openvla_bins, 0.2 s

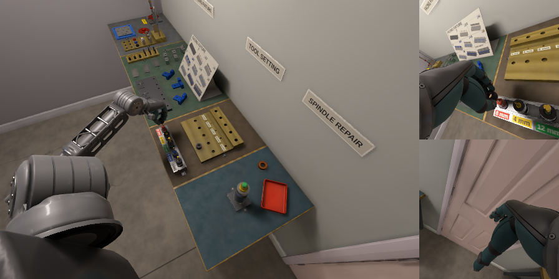R 345 453 53, 0 56 83, 89 -37 25, 96, tips 15 -12 123, 21 106 124, 4 106 125, -13 107 122. L -221 -90 869, 0 56 83, -42 75 -51, 19, tips 15 -28 124, 24 -62 125, 7 -62 125, -10 -43 56. Base. Head 63 56. Camera 781, 0 -56 -83

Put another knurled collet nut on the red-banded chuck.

128 128 128 128 128 128 255 128 128 128 128 128 128 128 128 128 128 128 128 128 130 131 128 128 128 11 128 128 128 128 128 128 128 128 128 128 128 128 128 128 128 128 128
